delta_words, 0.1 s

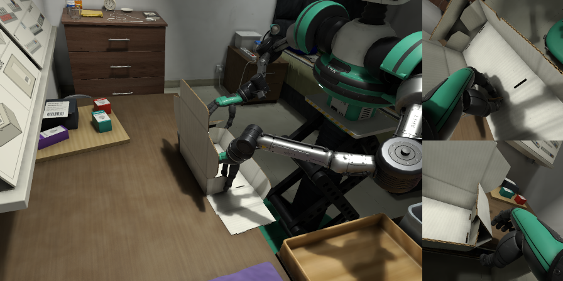R 85 571 957, -25 94 -24, -96 -28 -10, 67, tips 15 6 124, 20 88 125, 4 88 125, -13 88 121, -27 90 109. L 109 616 671, -4 97 -24, 40 -20 -89, 27, tips 15 -34 125, 20 -46 120, 4 -106 123, -13 -107 121, -28 -103 103. Base. Camera 1402, 6 56 83, 99 -11 0

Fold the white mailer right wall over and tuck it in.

R right 6 up 6 near 18 tipaway 0 close 1t500500500i500499500r500500500l500500500 L right 2 down 8 near 3 tipnear 1 tipright 1 close 15t502482494i500511494m500501502r500500500l500498500 B500500500
